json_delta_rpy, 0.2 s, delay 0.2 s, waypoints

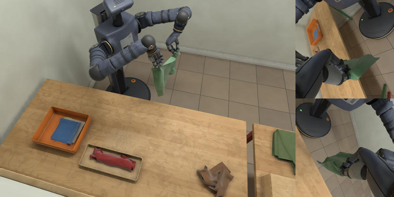R 477 -115 368, 48 0 -88, -67 64 -37, 0, tips 14 43 125, 21 53 126, 4 52 127, -13 47 122, -28 49 109. L 477 87 344, 48 1 -88, 67 64 38, 0, tips 15 -35 126, 23 -50 125, 3 -50 127, -12 -45 120, -28 -49 109. Base. Camera 931 -733 1219, -35 41 -85, 77 64 -1

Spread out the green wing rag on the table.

{"right": {"position": {"x": 3.0, "y": -0.3, "z": -1.5}, "rotation": {"roll": 0.2, "pitch": 0.7, "yaw": 0.2}, "thumb": {"thumb_x": 2.6, "thumb_y": 20.8, "thumb_z": -7.7}, "index": {"index_x": -0.1, "index_y": -12.7, "index_z": -4.2}, "middle": {"middle_x": 0.6, "middle_y": -7.2, "middle_z": -3.5}, "ring": {"ring_x": 0.0, "ring_y": 0.6, "ring_z": -0.1}, "little": {"little_x": 0.1, "little_y": 0.8, "little_z": 0.0}}, "left": {"position": {"x": 3.8, "y": 0.0, "z": -1.3}, "rotation": {"roll": 0.0, "pitch": 0.5, "yaw": 0.2}, "thumb": {"thumb_x": 1.5, "thumb_y": -19.2, "thumb_z": -6.2}, "index": {"index_x": -2.8, "index_y": 10.9, "index_z": -4.0}, "middle": {"middle_x": 1.8, "middle_y": 5.9, "middle_z": -3.3}, "ring": {"ring_x": 0.0, "ring_y": 0.1, "ring_z": -0.1}, "little": {"little_x": 0.1, "little_y": 0.1, "little_z": 0.0}}, "base": {"forward": -15.0, "left": 0.0, "turn_left": -0.5}}
